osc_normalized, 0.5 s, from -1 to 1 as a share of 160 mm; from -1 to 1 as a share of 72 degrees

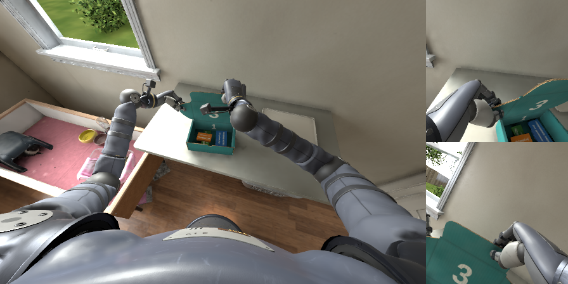R 584 2 1116, 59 21 -78, 80 0 60, 0, tips 16 39 124, 21 53 126, 4 52 124, -12 51 122, -28 52 110. L 615 184 1016, 0 -74 -67, -100 0 0, 0, tips 15 -36 125, 21 -50 125, 4 -51 124, -12 -51 122, -27 -48 110. Base. Head 5 56. Camera 119 6 1483, 55 5 -83, 8 -100 0

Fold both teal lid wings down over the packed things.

[-0.099, -0.001, -0.152, -0.003, -0.292, 0.003, 0.99, -0.003, -0.008, 0.005, -0.001, -0.010, -0.002, -0.001, -0.006, 0.000, 0.000, 0.000, 0.000, 0.000, 0.000, 0.000, 0.000, 0.000, 0.000, 0.000, 0.000, 0.000, 1.00, 0.000, 0.000, 0.000, 0.000, 0.000, 0.000, 0.000, 0.000, 0.000, 0.000, 0.000, 0.000, 0.000, 0.000, 0.000, 0.000, 0.000, 0.000, 0.000, 0.000]
